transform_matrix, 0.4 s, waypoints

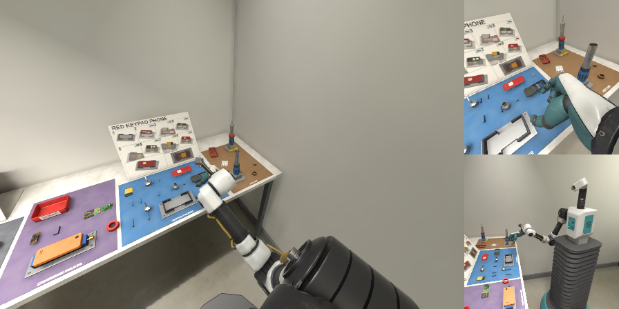R 528 -322 121, 59 33 -74, 48 -88 -1, 37, tips 15 11 124, 15 82 125, 7 43 74, -10 40 66, -21 39 60. Base. Head -43 35. Camera 74 -65 638, 57 -56 -59, -69 -73 2
matrix: 0.648 0.478 0.593 0.528 0.346 -0.879 0.329 -0.322 0.678 -0.008 -0.735 0.121; gripper: 0.037; thumb: 0.015 0.011 0.124; index: 0.015 0.082 0.125; middle: 0.007 0.043 0.074; ring: -0.010 0.040 0.066; little: -0.021 0.039 0.060
base: 0.000 0.000 0.000
head: -0.758 0.605

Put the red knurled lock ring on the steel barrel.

matrix: 0.411 0.832 0.373 0.575 0.611 -0.555 0.565 -0.207 0.677 -0.004 -0.736 0.100; index: 0.015 0.083 0.125
